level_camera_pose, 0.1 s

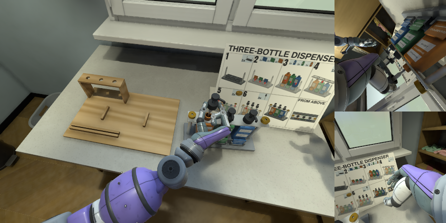R 460 331 227, -42 78 47, 74 0 67, 39, tips 14 20 124, 23 74 125, 7 74 126, -10 40 66. L 138 367 281, 10 -20 98, -100 0 10, 15, tips 15 -25 124, 15 -65 125, 7 -45 63, -10 -42 56. Base. Head 3 54. Camera 574, 0 81 58, 100 0 0
R615583307458578547574500567039t500500500i500500500m500500500r500500500 L534592320510480598400500510015t500500500i500500500m500500500r500500500 B500500500 E500500

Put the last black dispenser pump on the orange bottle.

R615583307458578546574500567039r500500499 L534598320510480597400500510000t501482495i503518495r500501500 E500499
